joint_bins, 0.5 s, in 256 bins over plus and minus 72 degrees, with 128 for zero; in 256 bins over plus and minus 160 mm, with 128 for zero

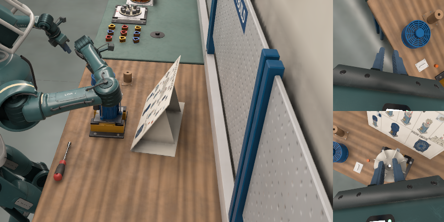R joints 101 25 -83 112 -106 93 82, 464 -37 250, 50 4 -87, 7 -100 0, 20. L joints 79 88 -71 126 -111 79 56, 429 402 185, 48 15 -86, 30 -95 0, 20. Torso joints 337. Base. Camera -164 -1517 1211, 44 69 -57, 87 -50 6

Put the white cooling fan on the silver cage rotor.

127 128 127 128 127 127 128 20 128 128 128 128 128 128 128 47 128 128 128 128
